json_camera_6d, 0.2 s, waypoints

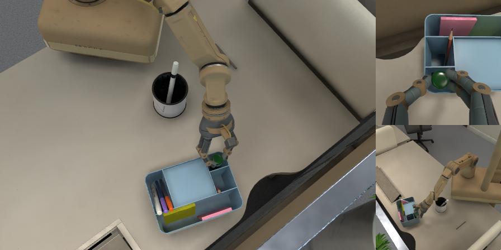R 70 76 880, 8 80 59, -93 27 -24, 18, tips 0 -15 122, 10 17 123, -10 17 123. Camera 958, 5 -33 -94
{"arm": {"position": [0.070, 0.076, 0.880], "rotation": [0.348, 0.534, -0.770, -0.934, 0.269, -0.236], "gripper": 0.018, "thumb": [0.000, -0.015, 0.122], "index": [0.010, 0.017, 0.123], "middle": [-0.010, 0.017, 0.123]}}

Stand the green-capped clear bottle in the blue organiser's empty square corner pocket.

{"arm": {"position": [0.070, 0.076, 0.880], "rotation": [0.348, 0.535, -0.770, -0.934, 0.268, -0.236], "gripper": 0.003, "thumb": [0.000, -0.007, 0.119], "index": [0.010, 0.011, 0.121], "middle": [-0.010, 0.011, 0.121]}}
